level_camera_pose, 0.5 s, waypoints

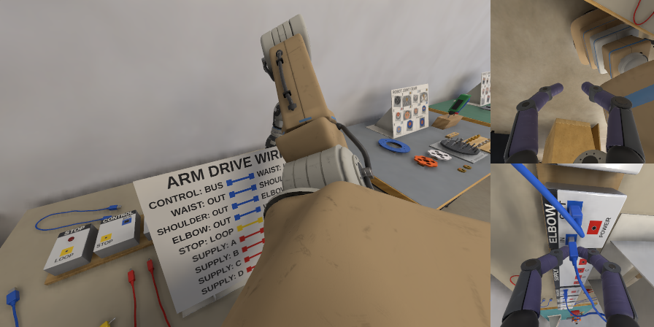R 88 437 515, -24 94 -25, 46 -11 -88, 6, tips 0 -10 145, 0 12 146. L -284 263 -243, 19 98 -12, 67 -4 74, 28, tips 0 23 146, 0 -22 147. Base. Head -65 38. Camera 1346, 0 62 79, 100 0 0
R522609379476594475546489412006t500500500i500500500 L429566189519598488567496574028t500500500i500500500 B500500500 E500500

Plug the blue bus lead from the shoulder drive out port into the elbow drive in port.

R522608379471592473546489412000t500531480i500454465 L429566190519598488567496574029t500501500
